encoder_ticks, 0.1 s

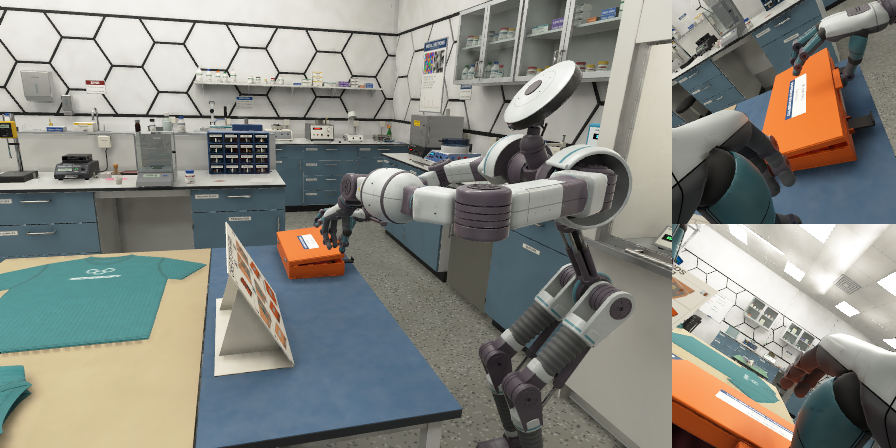R joints 68 76 -63 118 -27 -33 103, 754 -354 919, 69 10 -72, 71 10 70, 101, tips 21 -3 153, 34 118 155, 9 118 155. L joints 118 34 -93 100 82 -50 11, 750 -45 971, 0 0 -100, -54 84 0, 30, tips 22 -32 153, 33 -83 155, 9 -83 155. Torso joints 422. Base. Camera 903 1322 1445, -10 -95 -28, -99 10 3
2818,2909,1335,3387,1744,1671,3216,101,21,-3,153,34,118,155,9,118,155,3392,2438,988,3186,2983,1478,2177,30,22,-32,153,33,-83,155,9,-83,155,422,0,0,2048

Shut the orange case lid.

2805,2903,1338,3380,1725,1671,3227,99,21,-1,153,33,118,155,9,119,155,3392,2438,988,3186,2983,1478,2177,31,22,-32,153,33,-83,154,9,-83,154,422,0,0,2048
